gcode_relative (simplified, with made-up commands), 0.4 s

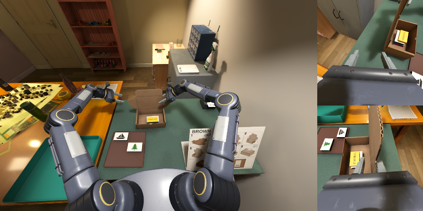R 642 -85 180, 7 76 -64, 100 -4 6, 32. L 702 229 173, 25 -71 -65, -96 -29 -6, 67. Base. Head -6 48. Camera 53 -8 781, 66 -7 -74, -10 -99 0

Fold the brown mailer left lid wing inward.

T1 G91 G1 X-0.3 Y-0.2 Z-0.1 A0.1 B-0.2 C0.0 S22.3
T2 G91 G1 X2.2 Y0.9 Z0.5 A-0.5 B-0.5 C-0.4 S67.4
